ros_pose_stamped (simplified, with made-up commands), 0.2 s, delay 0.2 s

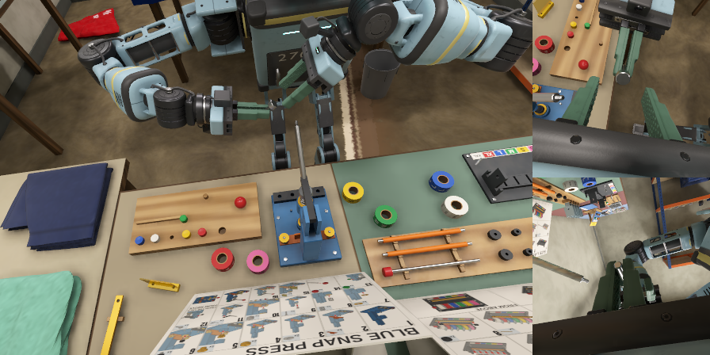R 392 -166 260, 5 98 -20, -100 5 0, 6. L 397 -111 310, -2 -72 -69, -100 3 0, 52. Base. Camera 874 -173 734, -54 -2 -84, 11 99 -9
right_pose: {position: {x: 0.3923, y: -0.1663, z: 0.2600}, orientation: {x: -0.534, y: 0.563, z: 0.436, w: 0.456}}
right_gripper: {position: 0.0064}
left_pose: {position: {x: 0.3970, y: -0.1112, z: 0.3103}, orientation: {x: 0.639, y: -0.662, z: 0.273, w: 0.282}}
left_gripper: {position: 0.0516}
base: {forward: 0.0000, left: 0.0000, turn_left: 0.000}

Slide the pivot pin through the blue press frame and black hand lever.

right_pose: {position: {x: 0.3925, y: -0.1665, z: 0.2599}, orientation: {x: -0.534, y: 0.563, z: 0.435, w: 0.457}}
right_gripper: {position: 0.0000}
left_pose: {position: {x: 0.3948, y: -0.1317, z: 0.2920}, orientation: {x: 0.640, y: -0.665, z: 0.263, w: 0.282}}
base: {forward: -0.0001, left: 0.0001, turn_left: 0.000}
